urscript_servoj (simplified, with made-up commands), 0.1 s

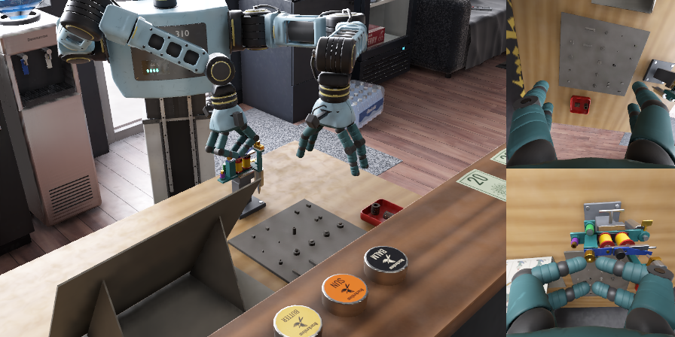R joints 121 -10 -116 94 -69 55 153, 380 133 977, 18 10 -98, -52 85 0, 9, tips 19 -12 108, 19 13 108, -19 9 108, -19 -9 108. L joints 100 48 -91 73 -86 98 -111, 559 319 1059, 0 0 -100, -72 -69 0, 112, tips 18 66 131, 19 -66 131, -19 -66 131, -19 66 131. Torso joints 712. Base. Camera 1593 21 1639, -86 11 -49, 14 99 -3
right: servoj([2.1138, -0.1695, -2.0168, 1.6384, -1.2072, 0.9642, 2.6674])
right: rq_move(234)
right: set_thumb([0.019, -0.012, 0.108])
right: set_index([0.019, 0.013, 0.108])
right: set_middle([-0.019, 0.009, 0.108])
right: set_ring([-0.019, -0.009, 0.108])
left: servoj([1.7478, 0.8339, -1.5869, 1.2726, -1.4935, 1.7103, -1.9376])
left: rq_move(0)
left: set_thumb([0.018, 0.066, 0.131])
left: set_index([0.019, -0.066, 0.131])
left: set_middle([-0.019, -0.066, 0.131])
left: set_ring([-0.019, 0.066, 0.131])
set_torso([0.712])
set_base([0.000, 0.000, 0.0000])

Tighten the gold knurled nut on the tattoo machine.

right: servoj([1.9938, -0.0894, -1.9383, 1.6387, -1.2408, 0.9840, 2.0120])
right: rq_move(229)
right: set_thumb([0.019, -0.013, 0.108])
right: set_index([0.019, 0.014, 0.109])
right: set_middle([-0.019, 0.014, 0.108])
right: set_ring([-0.019, -0.014, 0.109])
